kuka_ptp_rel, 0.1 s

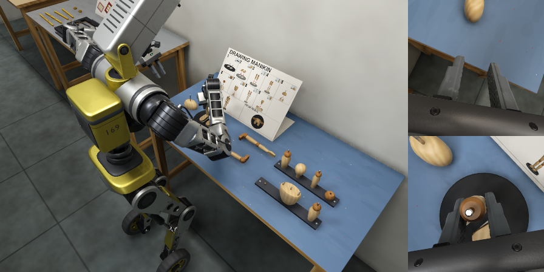R joints 35 6 -50 91 -145 82 -8, 450 63 86, 22 40 -89, 88 -47 1, 25. L joints 47 87 -65 102 -60 58 -76, 383 352 155, 16 -56 -82, -97 -26 -1, 31. Torso joints 416. Base. Camera -257 -738 979, 45 53 -72, 75 -66 -1

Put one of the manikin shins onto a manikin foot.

R: PTP_REL {A1 -0.02, A2 0.03, A3 -0.02, A4 0.06, A5 -0.05, A6 0.00, A7 0.02}
R: GRIP(48.7)
